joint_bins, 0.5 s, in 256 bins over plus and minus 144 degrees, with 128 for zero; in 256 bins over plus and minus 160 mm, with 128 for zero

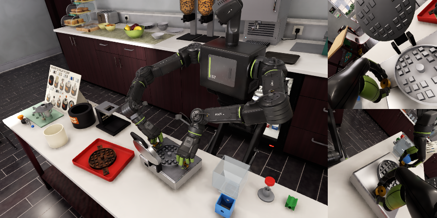R joints 72 31 -81 71 112 -73 -78, 499 -103 886, 0 0 -100, -34 94 0, 20, tips 15 30 124, 24 65 125, 6 64 125, -10 43 56, -22 42 51. L joints 92 30 -115 109 45 -71 102, 500 102 891, 0 1 -100, -99 -14 0, 20, tips 16 -27 124, 24 -62 125, 6 -63 124, -10 -43 56, -22 -42 51. Torso joints 442. Base. Camera 991 568 1626, -54 -64 -54, -72 69 -8

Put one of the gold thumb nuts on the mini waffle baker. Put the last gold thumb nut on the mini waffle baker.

129 138 122 148 106 151 179 13 128 127 128 128 127 128 128 128 128 128 128 128 128 128 128 135 133 119 125 140 161 86 13 127 128 128 128 129 128 128 128 128 128 128 128 128 128 128 127 128 128 128
